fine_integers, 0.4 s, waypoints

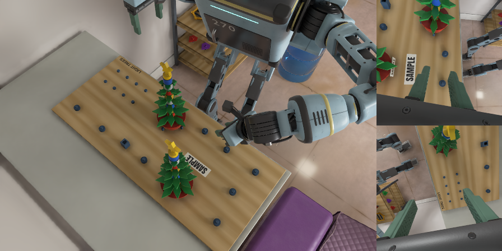R 375 -184 404, -1 0 -100, 98 -19 -1, 79. L 479 141 204, -18 -54 -82, -94 34 -1, 32. Base. Camera 924 277 1007, -43 -26 -86, -51 86 -1
37549,-18441,40373,-24195,-19988,63,7950,47930,14084,20435,14950,-21356,4876,3208,0,0,0

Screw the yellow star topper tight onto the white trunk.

done
